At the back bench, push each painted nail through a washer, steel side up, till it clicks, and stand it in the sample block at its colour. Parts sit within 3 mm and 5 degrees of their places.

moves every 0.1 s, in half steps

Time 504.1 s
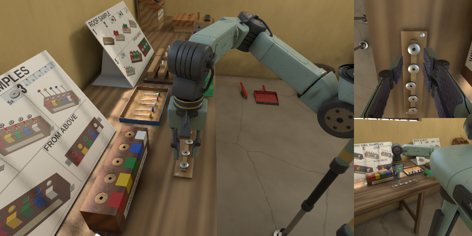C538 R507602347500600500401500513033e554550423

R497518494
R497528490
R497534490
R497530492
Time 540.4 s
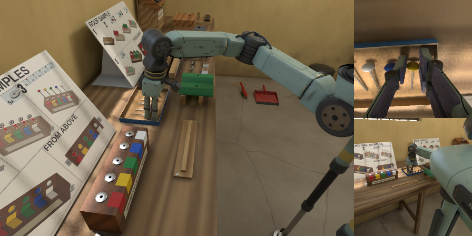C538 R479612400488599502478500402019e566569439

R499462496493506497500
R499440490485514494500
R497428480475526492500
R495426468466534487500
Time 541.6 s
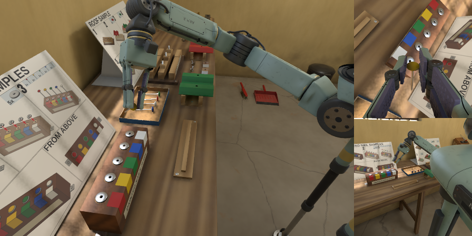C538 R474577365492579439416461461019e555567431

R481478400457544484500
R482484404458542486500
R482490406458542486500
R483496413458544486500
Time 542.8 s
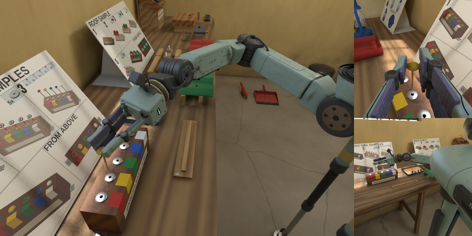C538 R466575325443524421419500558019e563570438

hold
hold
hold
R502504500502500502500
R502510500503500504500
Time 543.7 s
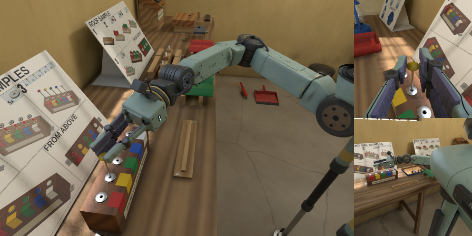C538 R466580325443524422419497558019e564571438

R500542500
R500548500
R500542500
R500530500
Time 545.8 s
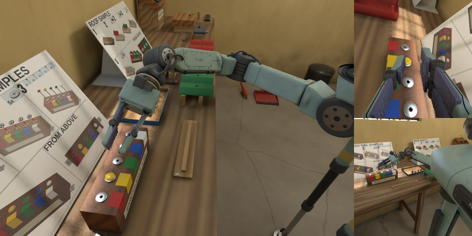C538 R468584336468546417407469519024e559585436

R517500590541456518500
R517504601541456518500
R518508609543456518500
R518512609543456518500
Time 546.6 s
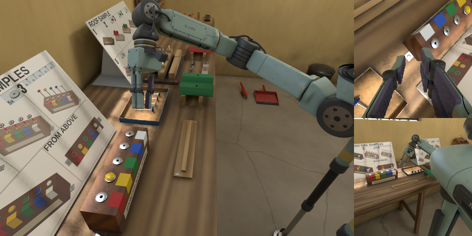C538 R477588382496585448434459437024e560571435

R514534599545458518500
R511540589543458518500
R509544579543458518500
R507548566543458518500
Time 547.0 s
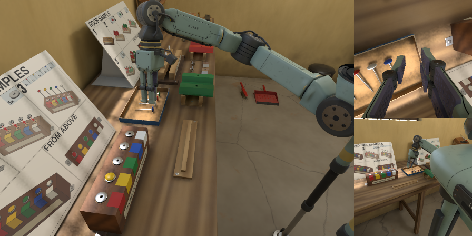C538 R480596402496597476463476410024e564569438

R507548548541460516500e529492516
R504542530534466513500
R501530518524476511500
R499516508513488506500
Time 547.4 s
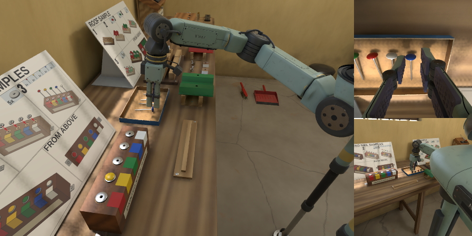C538 R481605409490599498487497401024e569568441

R501508504504496501500
hold
R500500498500500500500
hold
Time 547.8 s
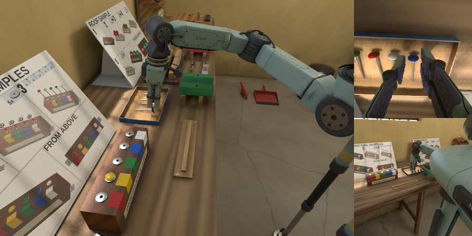C538 R481606410488599501491500400024e570568441

R500504498
R500512500
R500518500500502500500
R500524498
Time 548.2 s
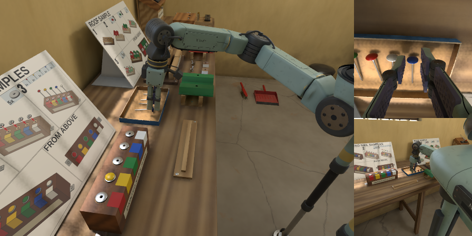C538 R481609410488599501491500400024e570569442

R500524498
R500520500
R500512500
hold
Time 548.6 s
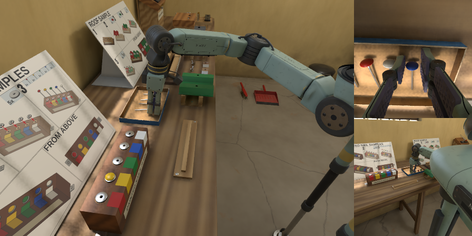C538 R481613409488599501490500400024e570571442

hold
hold
R500500500500500500476
hold
hold
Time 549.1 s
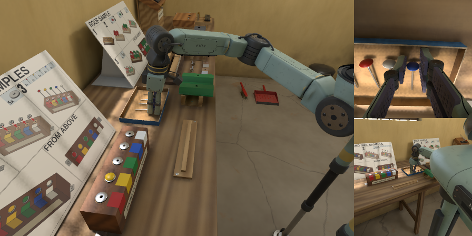C538 R481613409488599501490500400021e570571442

hold
hold
hold
R500492500
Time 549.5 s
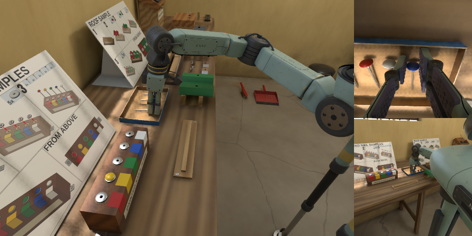C538 R481613409488599501490500400019e570571442

R500482500498502500500
R500466498493506497500
R499446494487514494500
R498432488478524489500
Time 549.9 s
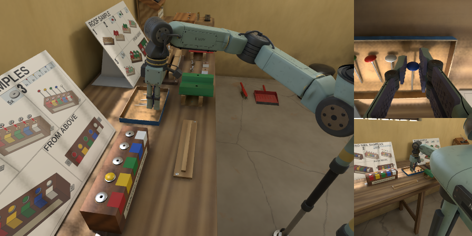C538 R481605409490599497485495401019e569568441

R497430480472532486500e481464481
R495432468465538485500e483460480
R494436458463540483500e485476482
R491442451461540483500
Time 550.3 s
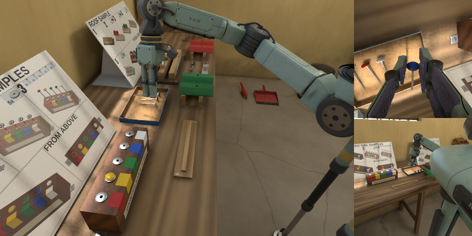C538 R480590402497597474457475413019e565561437

R490450445463540483500
R489454437461540483500
R488460431461540483500
R488466429461540483500
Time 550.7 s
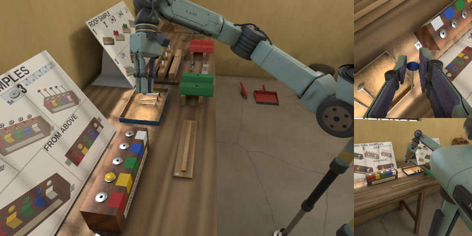C538 R477580388497585448430461440019e561563435

R487472427463540483500
R485476425461542483500
R485480427463540483500
R486486429461540483500
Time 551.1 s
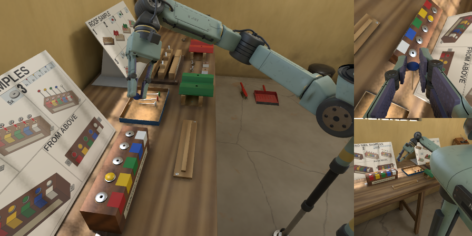C538 R474575372488569429412460476019e562568436

R486488429461542483500
R487494435462540485500
R487498439462542485500
R489502449463540483500
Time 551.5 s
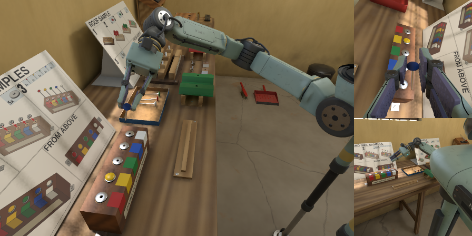C538 R471573358471549418406470515019e567576441

R490506457463540483500
R491508467463540485500
R494510475463540485500
R496510484470532488500
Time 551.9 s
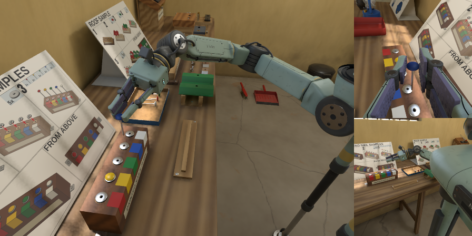C538 R469574350452531418413491548019e574580445

R499510492481522493500
R500506498489512495500
hold
hold
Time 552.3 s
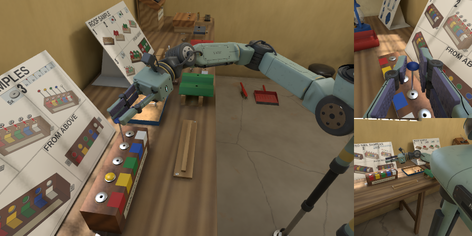C538 R469575349444524421419500558019e577578446

hold
R500506498502500502500
R500510498503502504500
R502514500
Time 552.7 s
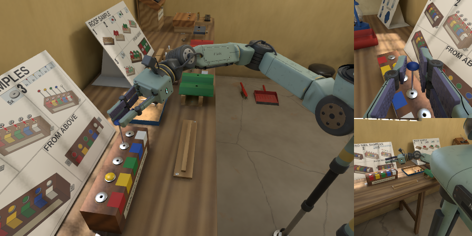C538 R469577348443524422419498559019e577578446

R502520500500500502500
R500526500
R500534500
R500544500
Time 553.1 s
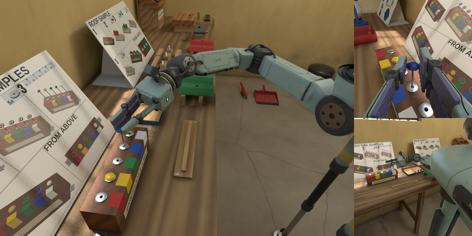C538 R469583348443524422419498558019e578582447

R500550500
R500542500502500500500
R500528500
R500514500
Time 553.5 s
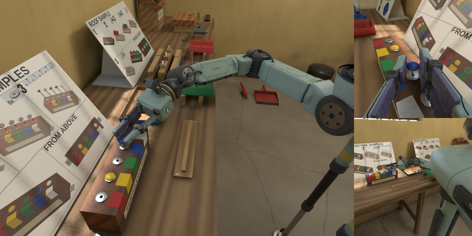C538 R469591348443524422419497558019e578587447

hold
hold
R500500500
R500500500500500500510
R500500500500500500505
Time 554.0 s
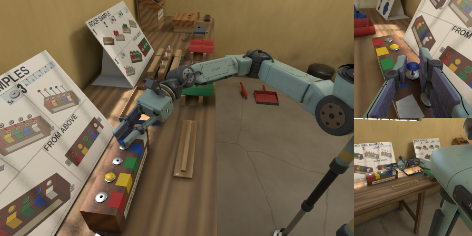C538 R469592348443525422419497558020e578587447

hold
hold
hold
R500490502500498500500
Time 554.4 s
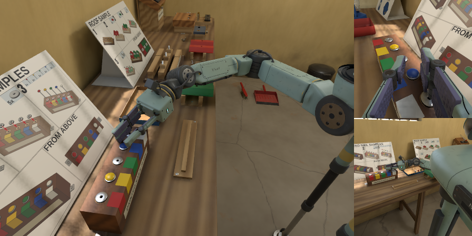C538 R469592348443525422419497558024e578587447

R500480502504496501500
R503476506513488504500
R504476512522478509500
R505484523530468512500
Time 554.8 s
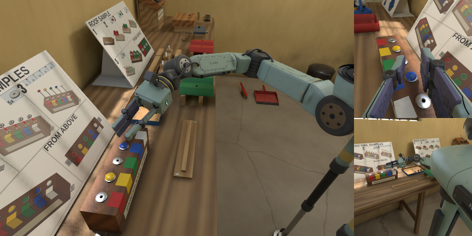C538 R469587350449530419414489550024e576587446

R509492533537460515500
R511498547541458516500
R513502559541458516500
R514506569541458516500
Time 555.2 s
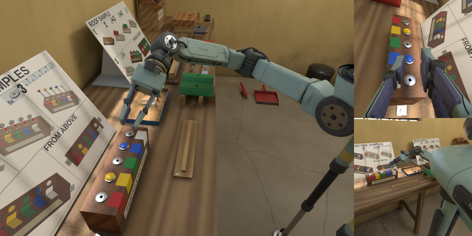C538 R472586360469549418406469516024e570584443

R515508579543456516500
R516512583542458514500
R517516589543458516500
R517518592543458516500
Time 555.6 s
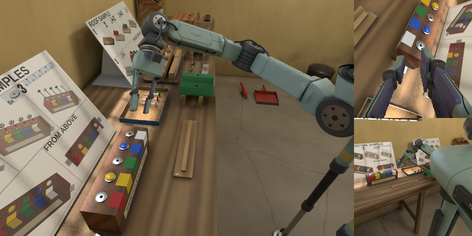C538 R475588375485568428411459480024e566576440

R518520596543458516500
R517524592543458516500
R515528591545458516500
R514530583543460516500e512468502
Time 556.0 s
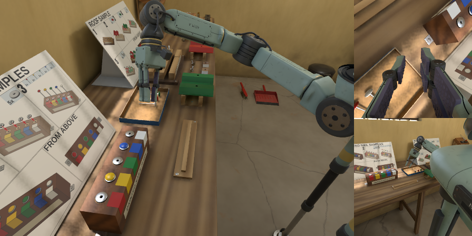C538 R479593398496588453432463437024e566570439

R514532581543458516500
R510534571543458516500
R509536559543458516500
R507536546541460516500
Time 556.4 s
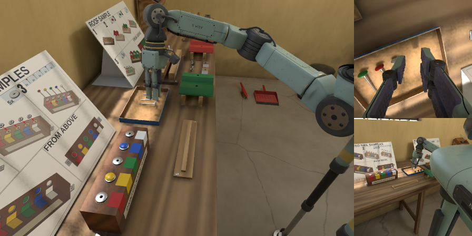C538 R482601413495598481460481410024e570566441

R505532532537464515500
R503526520530472512500
R499518510519482507500
R501508504508492503500
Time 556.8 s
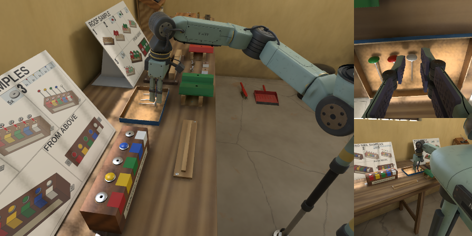C538 R483606418488599501482499402024e574565443

R500502500
hold
R500500500500500500500
R500502500
R500508498
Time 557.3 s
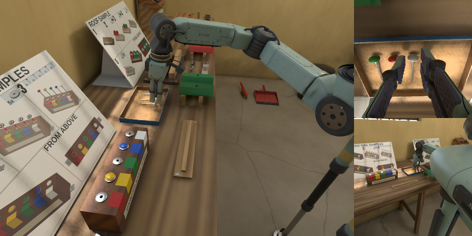C538 R483607418488599502483500401024e574565443

R500516498500502500500
R500522500
R500524500
R500522500
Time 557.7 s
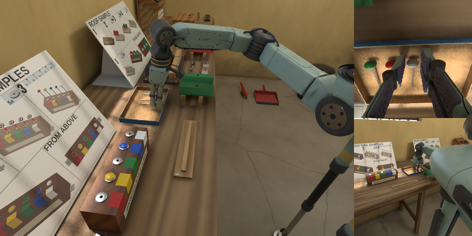C538 R483612418488599503482500402024e575567444

R500516500
hold
R500502500
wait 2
R500500500500502500476
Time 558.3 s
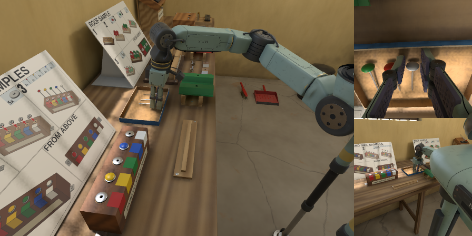C538 R483613418488599502482500402024e575568444

hold
R500500500500500500500
hold
hold
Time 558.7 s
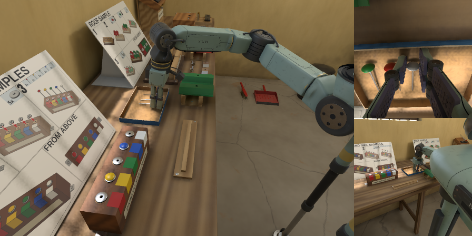C538 R483613418488599503481500402020e575568444

hold
R500498500
R500488498
R500476498498502498500
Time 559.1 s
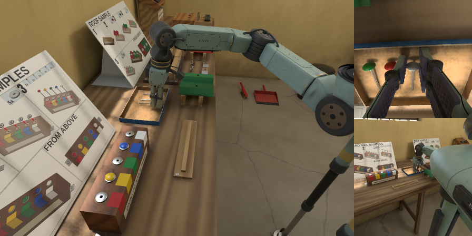C538 R483611418488599502481500402019e575568444

R499460496490510497500
R499450492481518495500
R498446484472528490500
R497446476466536487500
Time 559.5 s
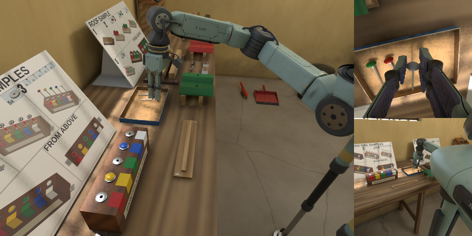C538 R482600415493599487465485408019e572565442

R493450467464540487500
R492452457462542487500
R490456447460540488500
R490460443462540487500
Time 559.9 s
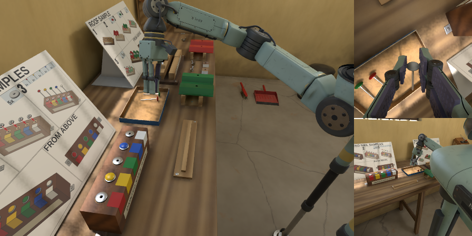C538 R480590405494592461437466430019e568565440

R489460437460540486500
R488462433460540486500
R486468433462540487500
R486470431462540487500
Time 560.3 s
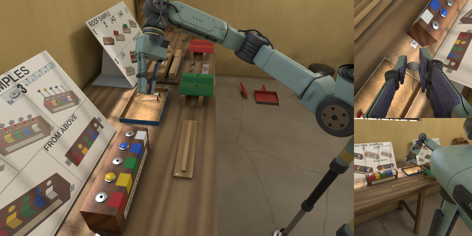C538 R477582391487578439416458464019e568569440

R486472429460542488500
R486476429460542488500
R486478431460542488500
R487482435460540488500e529528518
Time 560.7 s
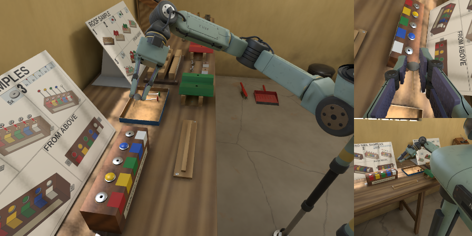C538 R475577377475562426408462500019e571575443

R487486441460540488500
R488490447460542488500
R489494455460542488500
R491498463460542488500
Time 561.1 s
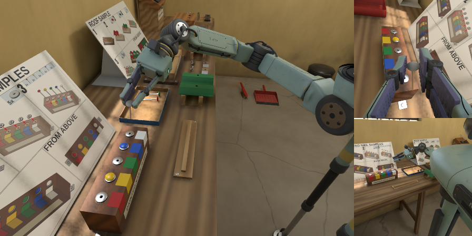C538 R472575364453539421412479542019e578580447

R492502473462540489500
R493504481466536489500
R496504488475528492500
R499504494483518494500
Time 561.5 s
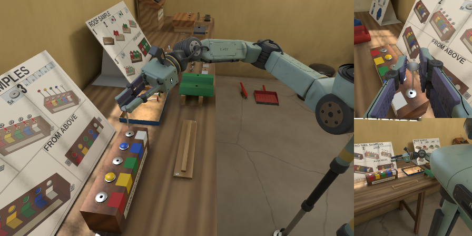C538 R471575360437526427424498565019e585579450

R500502498492508497500
R500502500
hold
hold
R500504500
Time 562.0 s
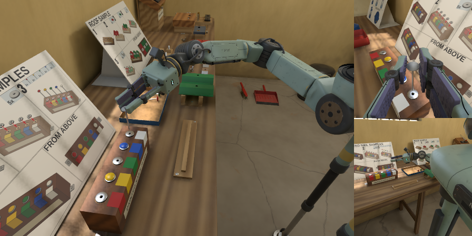C538 R471576360436525427425500566019e587578450

R500510500
R500516500
R500520500
R500526500
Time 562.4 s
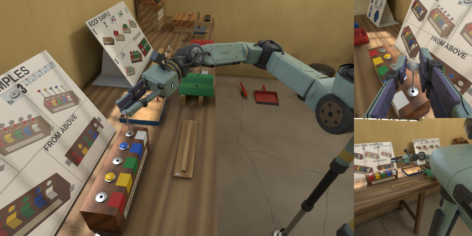C538 R471578360436525427425500566019e587579450

R500532500
R500542500
R500548500
R500542500
